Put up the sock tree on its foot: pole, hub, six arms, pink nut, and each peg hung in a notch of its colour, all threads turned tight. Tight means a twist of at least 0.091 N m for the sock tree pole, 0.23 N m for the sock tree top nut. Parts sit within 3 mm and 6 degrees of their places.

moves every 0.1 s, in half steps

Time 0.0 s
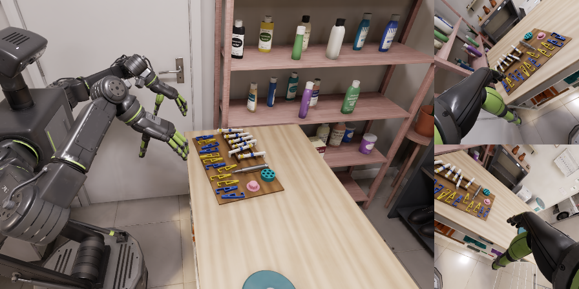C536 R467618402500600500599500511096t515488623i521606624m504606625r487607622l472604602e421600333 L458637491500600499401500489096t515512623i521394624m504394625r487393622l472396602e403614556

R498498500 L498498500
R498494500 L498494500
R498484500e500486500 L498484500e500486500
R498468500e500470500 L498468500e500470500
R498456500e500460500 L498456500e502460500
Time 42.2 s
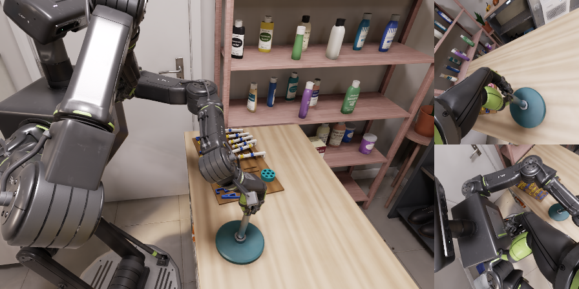C536 R441556385418556512551560561049t515515624i521579625m504579625r488580622l473582610e455560305 L527645374501600499417500445004t514464624i523447624m507443626r490458559l478460554e492591437

L498504502
L498504502
L496504503t500496499
L495500505
L492498510
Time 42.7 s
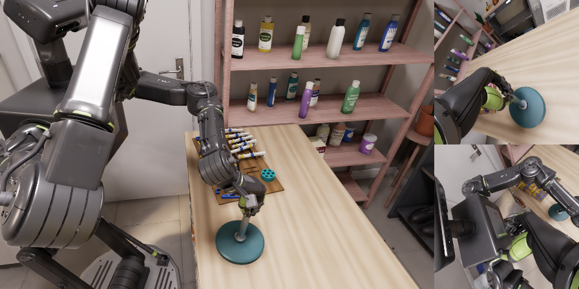C536 R441556385418556512551560561049t515515624i521579625m504579625r488580622l473582610e455560305 L527646374501600499417500445004t515464624i523447624m507443626r490458559l478460554e492592437

L488498511
L486498511
L486498511
L487500509
L491502508
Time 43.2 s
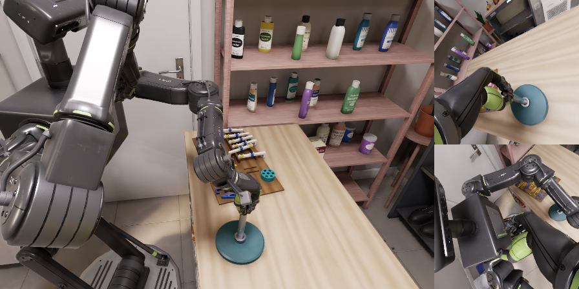C536 R441556385418556512551560561049t515515624i521579625m504579625r488580622l473582610e455560305 L524647377501600499417500445004t515464624i523447624m507443626r490458559l478460554e493592440

L495504505
L498504502
hold
hold
L498498502
hold
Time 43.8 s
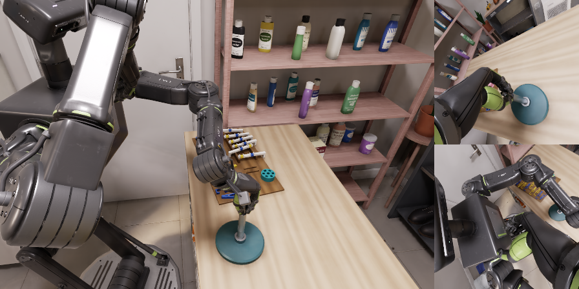C536 R441556385418556512551560561049t515515624i521579625m504579625r488580622l473582610e455561305 L524647377501600499417500445004t515464624i523447624m507443625r490458559l478460554e494592440

hold
hold
L498496502
hold
L498498502
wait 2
L498500502t500498499m500502499
L496502503t500501500m500499500
L496502503t500503500i500497500m500497500
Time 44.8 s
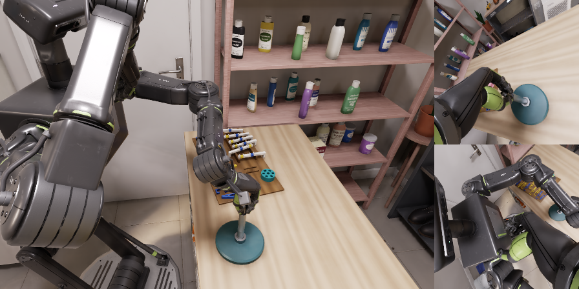C536 R441556385418556512551560561049t515515624i521579625m504579625r488580622l473582610e455560305 L524647377501600499417500445004t515464624i523447624m507443625r490458559l478460554e494593440

L498502502t500505500i500495500m500496500
Lt500511500i500487501m500489500r500500502l500500502
Lt500508500i500488501m500491500l500500503
Li500491501l500500503
Li500496500m500499500r500500502
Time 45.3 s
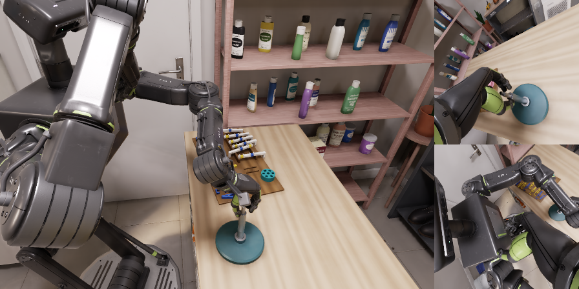C536 R441556385418556512551560561049t515515624i521579625m504579625r488580622l473582610e455560305 L524648377501600499417500445026t515474624i523434625m507432625r490459561l478460556e493593440

Lr500500502l500500502
Lr500500502
Lr500500502
Lr500500502l501500501
hold
Lr500501501l501501501
L497500505r500501501
L495504505
L495508507
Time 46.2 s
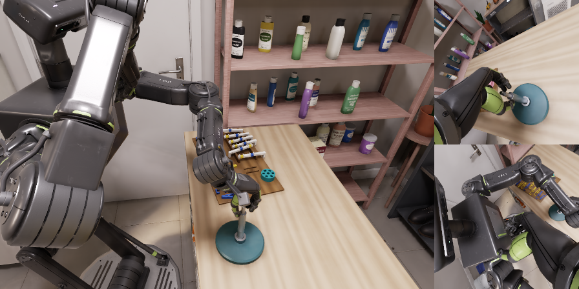C536 R441556385418556512551560561049t515515624i521579625m504579625r488580622l473582610e455560305 L523648377501600499417500445027t515475624i523433625m507432625r490460565l479461559e494593441

L495512507502500500500r500500501
L495516505
L496518503
L498512502
L498504502
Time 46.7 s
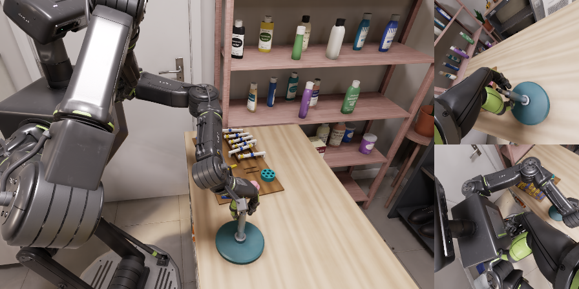C536 R441556385418556512551560561049t515515624i521579625m504579625r488580622l473582610e455560305 L523653378501600500417501445027t515475624i523433625m507432625r490460566l479461559e493596441

hold
hold
Lt500495500i500504500m500505500
L498498502498502498500
Lt500495500i500504500m500506500
L498498502t500496500i500505500m500506500
